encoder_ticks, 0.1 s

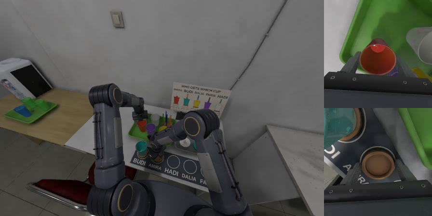R joints -42 71 5 95 -35 35 17, 339 133 20, 0 0 -100, 87 -50 0, 79. L joints 6 46 -12 84 -15 46 21, 527 325 93, -1 0 -100, 42 -91 0, 77. Torso joints 526. Base. Camera 52 24 788, 69 19 -70, 27 -96 0
1572,2851,2108,3124,1647,2444,2240,79,2121,2571,1914,3008,1874,2577,2285,77,526,0,0,2048

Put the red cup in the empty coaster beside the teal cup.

1572,2851,2108,3124,1647,2442,2240,85,2121,2571,1914,3007,1874,2577,2285,67,526,0,0,2048
